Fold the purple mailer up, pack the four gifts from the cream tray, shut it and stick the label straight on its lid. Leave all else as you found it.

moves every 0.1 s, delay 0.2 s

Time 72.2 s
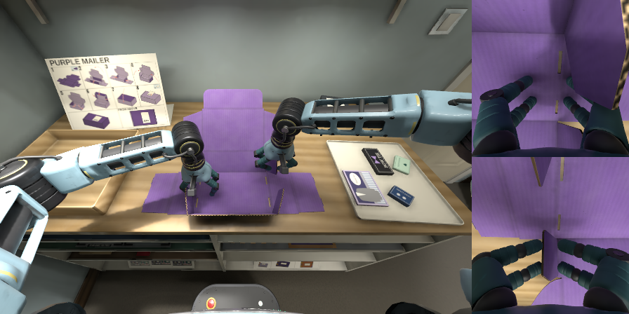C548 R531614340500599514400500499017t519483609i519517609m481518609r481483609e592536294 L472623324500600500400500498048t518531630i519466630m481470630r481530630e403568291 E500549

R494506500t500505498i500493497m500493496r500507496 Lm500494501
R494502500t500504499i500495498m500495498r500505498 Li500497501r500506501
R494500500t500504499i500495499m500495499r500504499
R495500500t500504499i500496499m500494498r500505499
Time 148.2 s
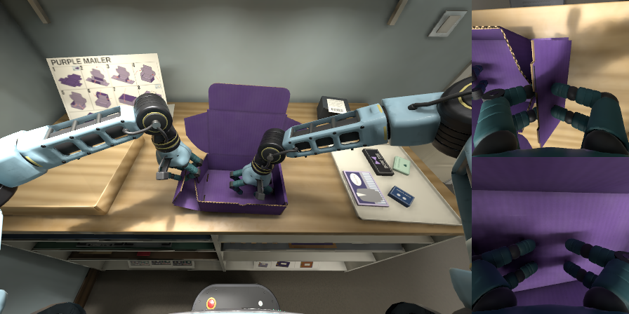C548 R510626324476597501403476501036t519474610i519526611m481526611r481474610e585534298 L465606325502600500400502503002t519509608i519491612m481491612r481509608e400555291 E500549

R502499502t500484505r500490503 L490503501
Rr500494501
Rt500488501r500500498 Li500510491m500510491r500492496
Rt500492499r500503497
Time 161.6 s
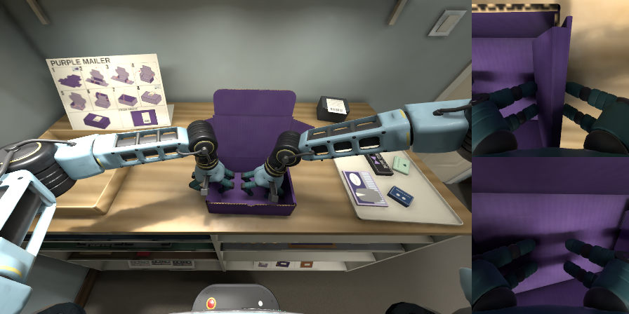C548 R518627323475597501403475503036t519474611i519526611m481526611r481474611e591535295 L483623324504600499400504503031t519525611i519477611m481477610r481523611e410562297 E500549

L498506501t500495498i500507496m500507497r500494497
L499508500t500496499i500507497m500507497r500495498
Rt500488506 L500509500t500496498i500506497m500506497r500495498
L500510500t500495498i500506498m500506498r500495498
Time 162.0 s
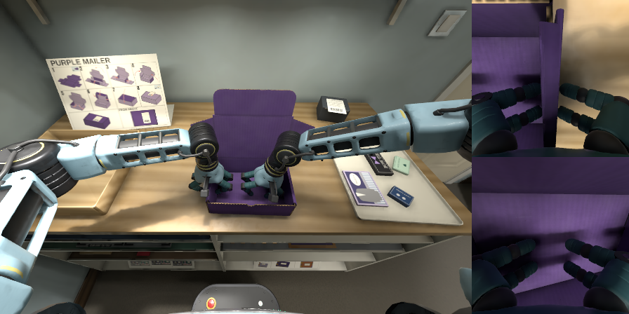C548 R518627323475597501403475503036t519474611i519526611m481526611r481474611e591535295 L481625324501600499400501503019t519518607i519483607m481483606r481516606e410562297 E500549

L500509501t500495499i500505499m500505499r500495499
L500510501t500495498i500505499m500505499r500495499
L499512500t500496498i500506498m500506498r500494498
L499513500500500501500t500498500i500504500m500504500r500496500
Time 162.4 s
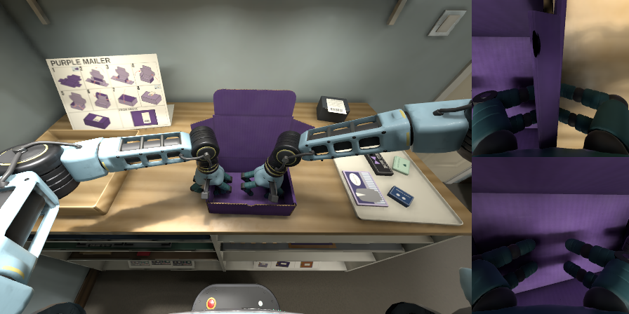C548 R518627323474597501403474503036t519474611i519526611m481526611r481474611e591535295 L481627324501600500400501503008t519513606i519489604m481489604r481511604e411563297 E500549

Lt500501501i500501501m500501501r500499501
Lt500501501i500500501r500500501
Lt500500499i500500499m500500499r500500499
Lt500501499i500499499m500499499r500501499
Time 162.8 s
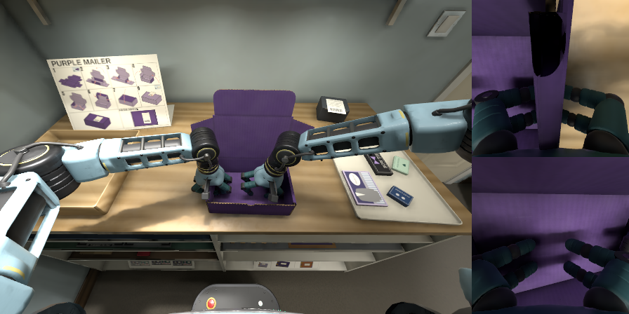C548 R518627324474597501403474503036t519474611i519526611m481526611r481474611e591535296 L481628325500600500400500503005t519511606i519489605m481489605r481510604e411564298 E500549

Rt500487505
hold
hold
R502502500 L499506500
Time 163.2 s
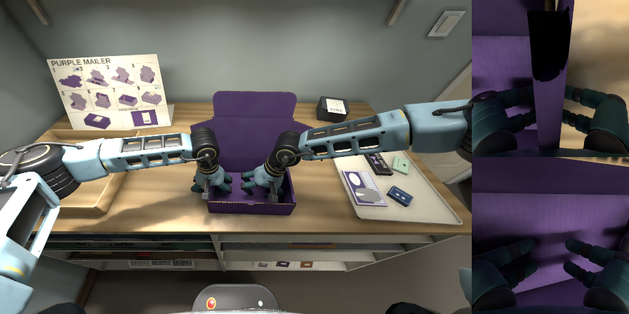C548 R518627324474597502403474503037t519474611i519526611m481526611r481473611e591535296 L481628325500600500400500503009t519513606i519488604m481488604r481512604e411564298 E500549

R503493501 L500501500
R503484501t500488505 L500497500
R503475501 L500493500t500498503i500496505m500496505r500499505
R502462500t500499498r500502497 L500493499r500502505
R503450499t500505496i500496499m500496499r500505496 Lt500498503r500504504
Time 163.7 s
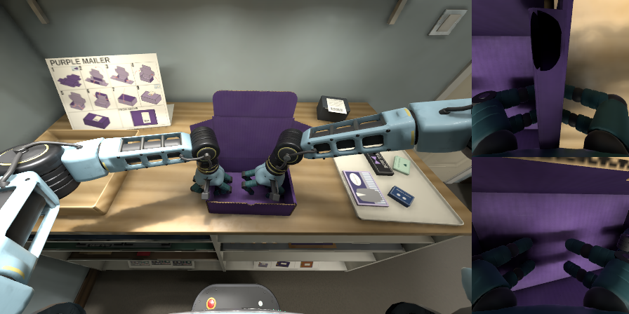C549 R519625323474597501404474503042t519468616i519526611m481526611r481469615e593534293 L481627324500600500400500503009t519513606i519487605m481488604r481512604e411563296 E500549

R510441499500500499500t500510493i500491498m500491498r500510494 Lt500496501
R522439501500500498500t500509495r500509496 Lt500495500i500499500
R542454504499500494500t500509497i500494499m500494499r500509497e522486474 Lt500495500
R560473507499500490500t500500499i500497499r500500499 L499500501t500499499i500502499m500502499r500499499
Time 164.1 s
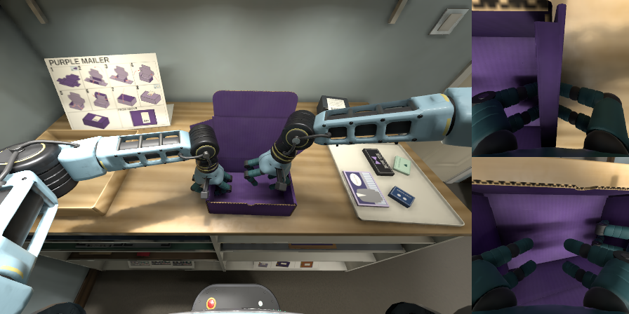C549 R520610323473596502404473503035t519472612i519523610m481523610r481473612e597529288 L481626324500600500400500503010t519510609i519484609m481484609r481514609e410562296 E500549

R572489508499500488500t500502498i500495498m500495498r500503497 L494500506500499500500t500499498i500506497m500505497r500495498
R576496509499500487500t500502499i500499499m500499499r500502499e528513476 L487500513t500498496i500508495m500508495r500493496
R577500510499500487500t500505498i500497498m500497498r500506498e526519479 L482500518t500496497i500507496r500493497
R577503513499500486500t500505498i500496497m500495497r500507497e522523483 L480500521500499500500i500506497m500506497r500495497
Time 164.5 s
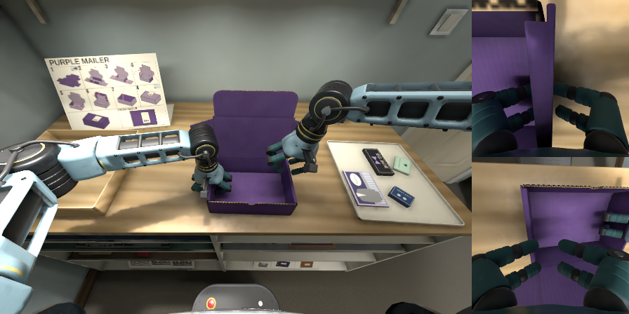C549 R537598325481598502402481503022t519478609i519517608m481517609r481479609e606526278 L480626324500600500400500503007t519508609i519484609m481485609r481514608e410562296 E500549

R574509521499501488500t500502501i500502501m500502501r500501501 L479500521500498500500t500496498m500503499
R570515529t500500501i500500501m500500501r500500501 L479500521
R565521539499502495500t500499502i500503503m500504503r500498503 L479500521
R559526545500502497500t500500501e494517517 L481500520501499500500t500497498i500504498r500498499
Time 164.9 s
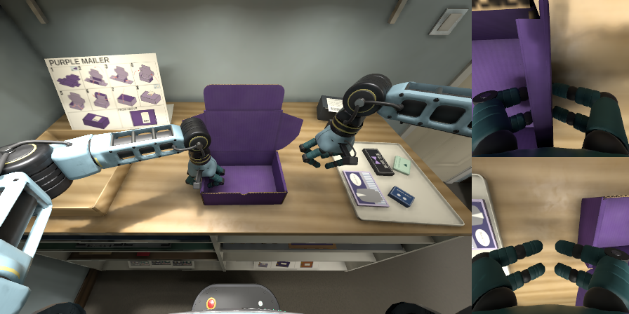C549 R563598330494600501400494503014t519483607i519514606m481513607r481485607e615533271 L474626331500600499400500502004t519507608i519487608m481488607r481510606e407562295 E500549

R555531548i500502501m500502501r500499501 L487500513t500499499i500501499m500501499r500499499
R551535545501502498500 Lt500501500i500499500m500499500r500501500
R540541532 Lt500503500i500497500m500497500r500503500
R527543517 Lt500505500i500495500m500495500r500505500
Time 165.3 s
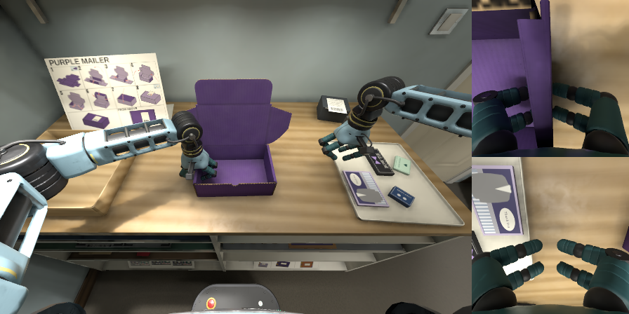C549 R584606345497600499400497505017t519483609i519516609m481517609r481483609e614538275 L468626338500600499400500501005t519508608i519486608m481488608r481510607e406562294 E500549

R515532506 Lt500515500i500487502m500486502r500514502
L499498499t500510500i500493501m500493501r500507502
L499493499t500512502i500492503m500491503r500510503
L499486499i500497501m500496502
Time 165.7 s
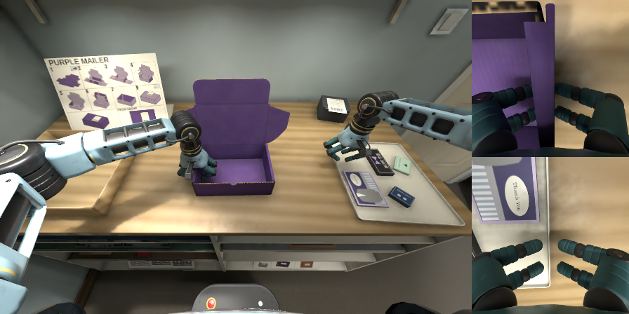C549 R595620353498600499400498506018t519483609i519517609m481517609r481483609e610544280 L468626338500600500400500500018t519515609i519480609m481481608r481516607e405562293 E500549

L500480499
R499500499 L500475499r500503501
L500464499
L498454498500501500500
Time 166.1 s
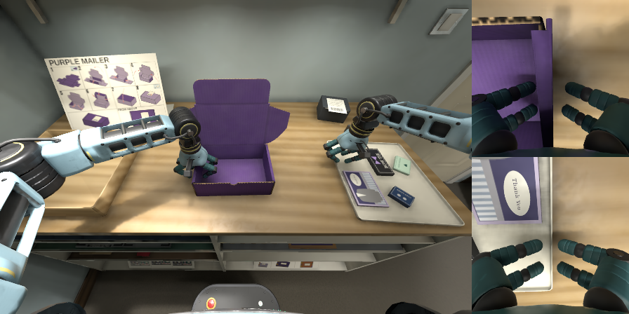C549 R595621353498600500400498506018t519483609i519517609m481517609r481483609e611545280 L468622338500600500400500500036t519526611i519474611m481474611r481525610e405560294 E500549

L493447492500506500500
L486449485499514500500
L477457475499528500500e478481484
L470466467499540500500
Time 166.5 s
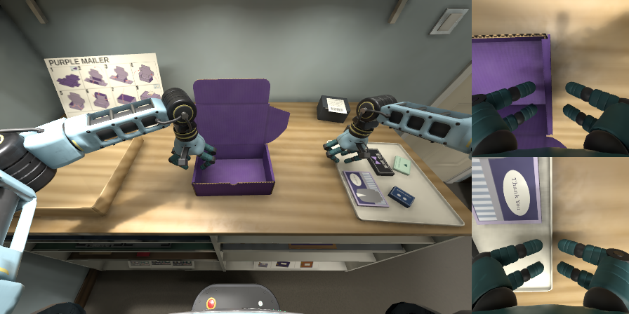C549 R595621353498600500400498506018t519483609i519517609m481517609r481483609e610545280 L467608338500600500400500502036t519526611i519474611m481474611r481526610e404555293 E500549

L464473460500549500500
L460475456499552500500
L459476454499554500500
L459476454499554501500
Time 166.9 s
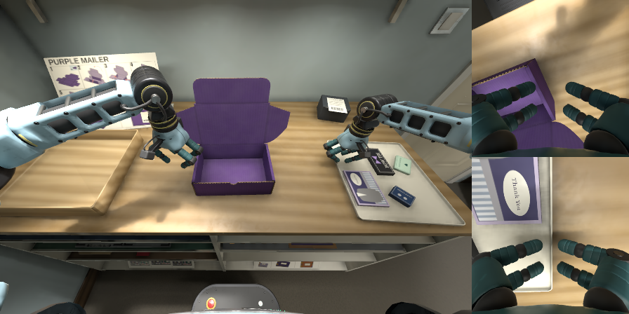C549 R595621353498600500400498506018t519483609i519517609m481517609r481483609e611545280 L458594328501600501409500541036t519526611i519474611m481474611r481526610e394549286 E500549

L459476454499554501500
L460476455499553501500
L463479459499548501500
L469482465499540501500
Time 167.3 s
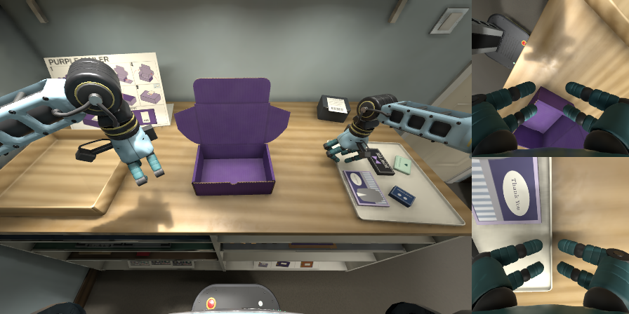C549 R595621353498600500400498506018t519483609i519517609m481517609r481483609e611545280 L443585311501600501457499590036t519526611i519474611m481474611r481526611e380548266 E500549

L480489477499526500500
hold
hold
hold
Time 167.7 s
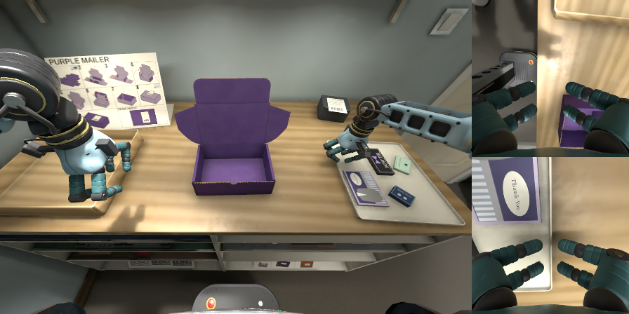C549 R595621354498600500400498506018t519483609i519517609m481517609r481483609e611545281 L434580301501600501498499600036t519526611i519474611m481474611r481526611e376548256 E500549

hold
hold
hold
hold
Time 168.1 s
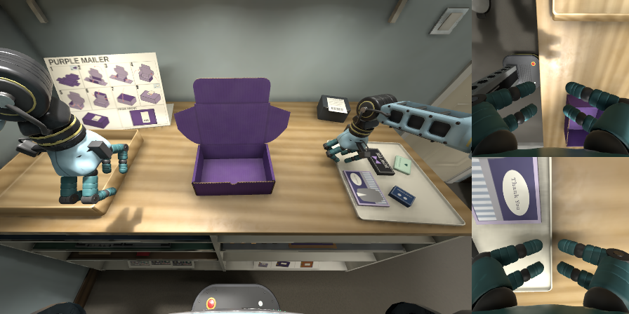C549 R595621353498600500400498506018t519483609i519517609m481517609r481483609e611545281 L433580301501600500500500600036t519526611i519474611m481474611r481526611e375548255 E500549

L499499498
hold
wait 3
R499508498500500499500
R498516497500500498500
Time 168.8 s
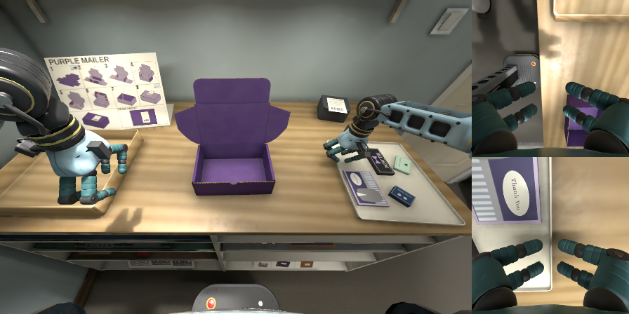C549 R595621354498600500400498506018t519483609i519517609m481517609r481483609e611545281 L433579300501600500500500600036t519526611i519474611m481474611r481526611e375548255 E500549

R498521497
R499519498
R500513499
R500506499500500500500
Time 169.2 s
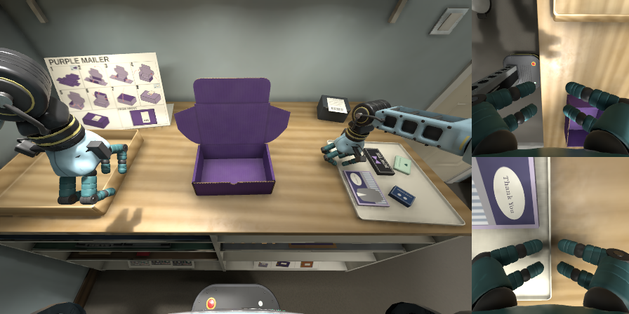C549 R595627353500600500400500506018t519483609i519517609m481517609r481483609e610547282 L433579300501600500500500600036t519526611i519474611m481474611r481526611e375548255 E500549

hold
Rt500505500i500495500m500495500r500505500
hold
Rt500505500i500495500m500495500r500505500 L500500499
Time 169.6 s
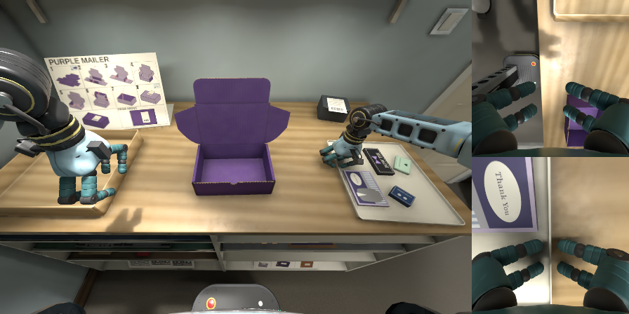C549 R595628353500600500400500506018t519483609i519517609m481517609r481483609e610547282 L433579300501600500500500600036t519526611i519474611m481474611r481526611e375548255 E500549

R500500499t500505500i500495500m500495500r500505500
Rt500505500i500495500m500495500r500505500
Rt500505500i500495500m500495500r500505500
Rt500500501i500495500m500495500r500505500
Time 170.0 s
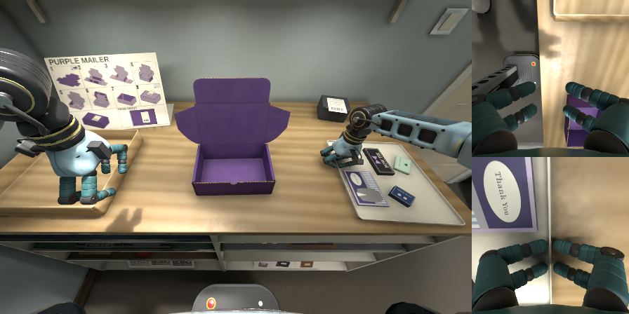C549 R595628353500600500400500506003t519491609i519510609m481510609r481490609e610547282 L433579300501600500500500600036t519526611i519474611m481474611r481526611e375548255 E500549

Rt500501499i500498499m500498499r500501499
Rt500504497i500494495m500494495r500505496
Rt500507494i500491491m500490491r500509492
R498500499t500507494i500490491m500490491r500511491
R486499499500499500500r500510492
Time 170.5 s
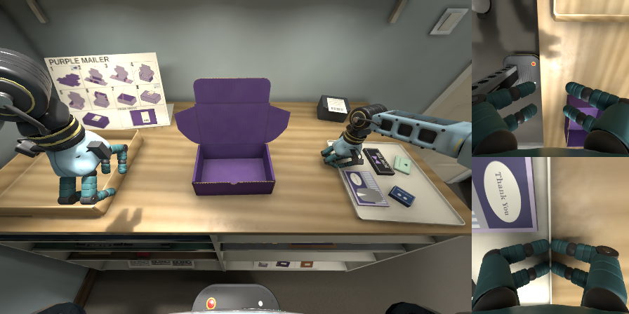C549 R595628353500600500400500506000t519492609i519507609m481508609r481492609e610547282 L433579300501600500500500600036t519526611i519474611m481474611r481526611e376548255 E500549

R471499500t500506496i500491493r500509493e491496509
R460499500500498500500e487494513
R454499500
R452499499500498500500
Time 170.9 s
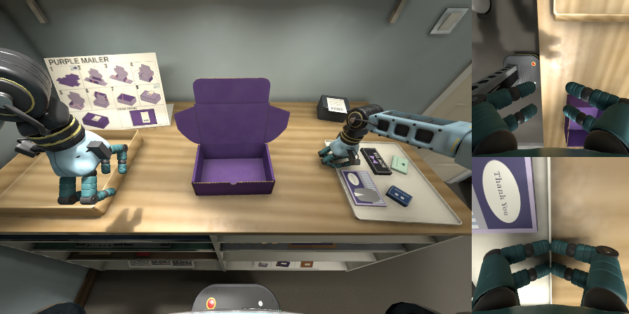C549 R591629353500600500400500505000t519493608i519507608m481507608r481493608e608547283 L433579300500600500500500600036t519526611i519474611m481474611r481526611e375548255 E500549

R452499500500498500500
R453499500500498500500
R453499500500498500500
R455499499500498500500
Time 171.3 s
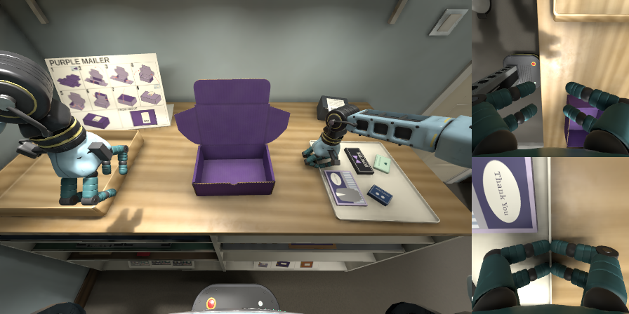C549 R576629353500600500400500503000t519493608i519507608m481507608r481493608e604546288 L433580300500600500500500600036t519526611i519474611m481474611r481526611e375548255 E500549

R459499499t500505497i500493495m500493495r500507495
R472499499t500502499i500498498m500498498r500502498
R485499499500499501500t500499500i500501500m500501500r500499500
Rt500497500i500503500m500503500r500497500
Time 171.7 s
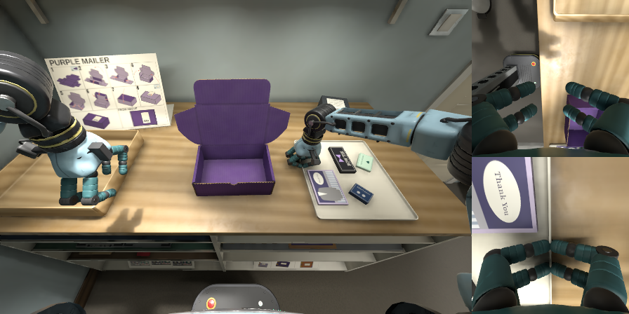C549 R560629354501600500400501501000t519493608i519507608m481507608r481493608e597546293 L433580300500600500500500600036t519526611i519474611m481474611r481526611e375548255 E500549

Rt500495500i500505500m500505500r500495500
Rt500492500i500508500m500508500r500492500
Rr500492501
Rt500496501i500504501r500496501
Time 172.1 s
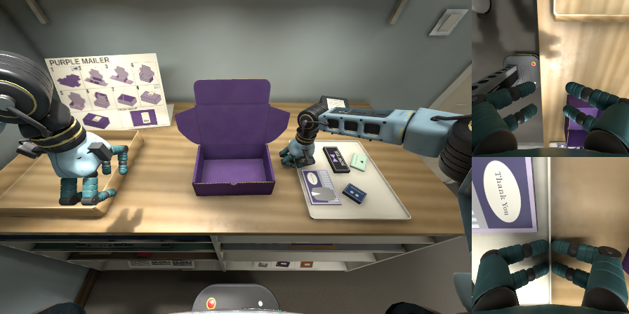C549 R556629354500600500400500500004t519490608i519510608m481510608r481490608e595546294 L433580300501600500500500600036t519526611i519474611m481474611r481526611e375548255 E500549

Rr500498501
hold
Rr500499501
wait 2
R502489499
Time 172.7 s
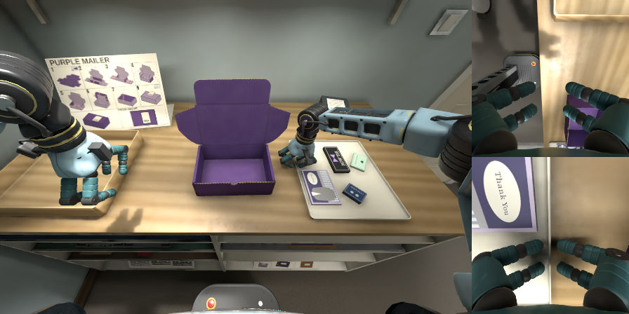C549 R557629354500600500400500500016t519484609i519516609m481516609r481484608e595546294 L433580300501600500500500600036t519526611i519474611m481474611r481526611e376548255 E500549

R505478498r500499502
R511469491r500500501
R517467482
R525463472r500501499
R532461464500499500500
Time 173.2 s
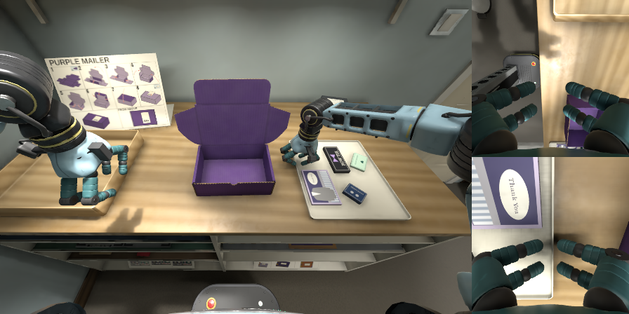C549 R559622352500600500400500500016t519484609i519516609m481517609r481483610e600542290 L433580300501600500500500600036t519526611i519474611m481474611r481526611e376548255 E500549

R536459459e537485457
R537459458499498500500
R533463461
R527469467
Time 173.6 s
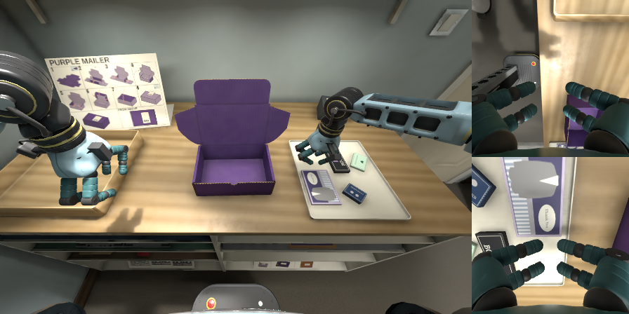C549 R568611343500600501400500500016t519484609i519516609m481517609r481484609e610538280 L433580300501600500500500600036t519526611i519474611m481474611r481526611e375548255 E500549

R518480478
hold
R503496496
hold
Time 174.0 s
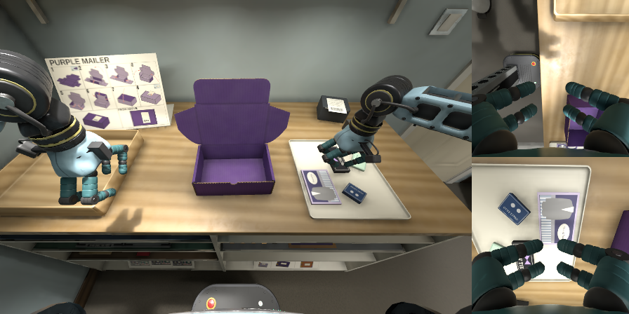C549 R577599331500600501400500498016t519484609i519516609m481517609r481484609e619537267 L433580301501600500500500600036t519526611i519474611m481474611r481526611e375548256 E500549

R500499499
hold
hold
hold
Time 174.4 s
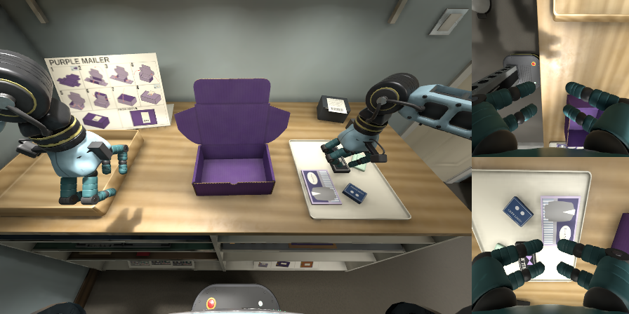C549 R578599331500600500400500498016t519484609i519516609m481517609r481484609e619537266 L433580301501600500500500600036t519526611i519474611m481474611r481526611e375548255 E500549

R501500499
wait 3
Rm500500501r500499500
Rt500491509i500509509m500509510r500490509
Rt500469517i500535518m500535518r500465518
Rt500448514i500563511m500562511r500437511
Rt500435495i500567495m500567495r500433495
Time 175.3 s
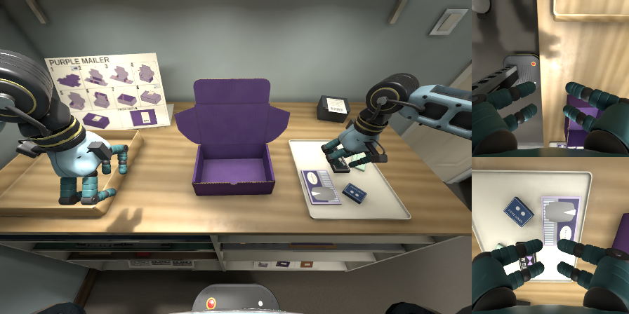C549 R578599331500600500400500498020t519482612i519518611m481518611r481482611e619537266 L433580301501600500500500600036t519526611i519474611m481474611r481526611e375548255 E500549

hold
Ri500524487m500524487r500476487
Rt500492494
hold
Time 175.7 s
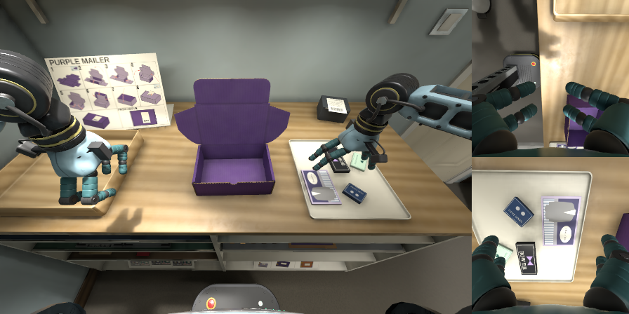C549 R578599331500600500400500498112t519410617i519589617m481590617r481411617e619537266 L433580301501600500500500600036t519526611i519474611m481474611r481526611e375548255 E500549

R500500499500498500500t500504503i500495503m500495503r500505503
R499502498500488500500
R497505497500477500500
R495508496500465500500t500503502i500495503m500496503r500505503
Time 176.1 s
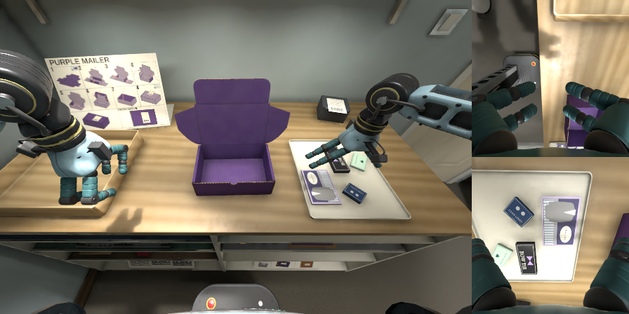C549 R578599331500600500400500497112t519408616i519592615m481592615r481408615e619537266 L433580301501600500500500600036t519526611i519474611m481474611r481526611e375548255 E500549

R494510496500457500500t500504502i500495503m500495503r500505503
R494511496500453500500e500503502
R494512495500451500500t500501500i500499501m500500499r500501501e499502503
R494512495501451500500t500503502i500493504m500495503r500507504e499501502
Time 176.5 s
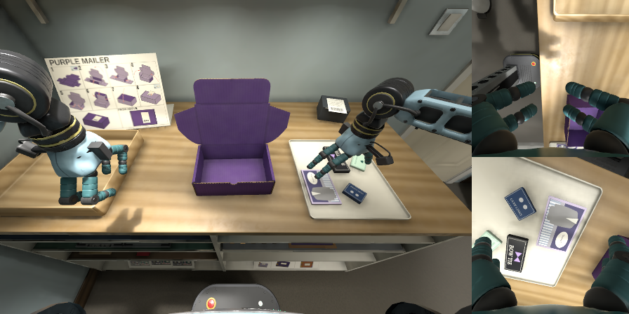C549 R577602330500600499410500457112t519414619i519585619m481586619r481415619e619539267 L433580301501600500500500600036t519526611i519474611m481474611r481526611e375548255 E500549

R494512495501451500500t500501500i500499500m500499500r500501500
R493512495500451500500t500504503i500495503m500494504r500505503
R494512495500451500500t500501500i500502498m500501499r500498498
R494510496500457500500t500499500i500502499
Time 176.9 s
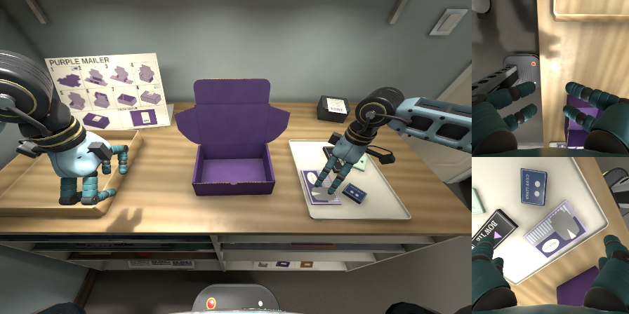C549 R575606329500600500448500414112t519416620i519582621m481583621r481418621e619540268 L433580301501600500500500600036t519526611i519474611m481474611r481526611e375548255 E500549

R496508497500465500500t500499499r500497498
R497505497500478500500
hold
hold
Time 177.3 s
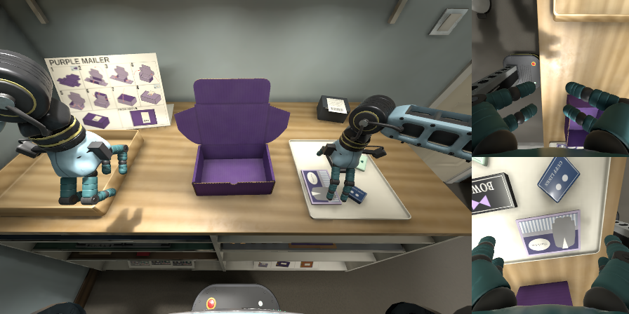C549 R573609328501600500490500400112t519416620i519583620m481583620r481418621e619541268 L433580301501600500500500600036t519526611i519474611m481474611r481526611e375548255 E500549

hold
hold
R500514500
R499527500
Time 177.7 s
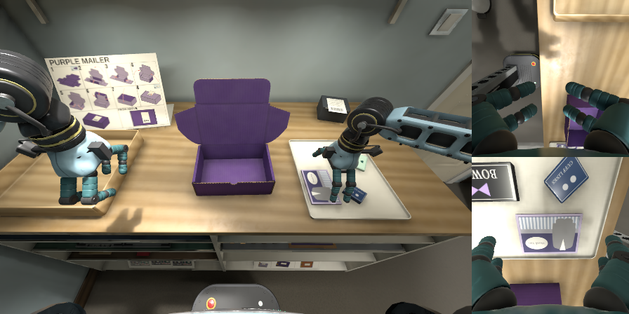C549 R572610327501600500500500400112t519417620i519584620m481583621r481417620e619541268 L433580301501600500500500600036t519526611i519474611m481474611r481526611e375548255 E500549

R499533500e496505509
R499530499
R500525499
R500522498
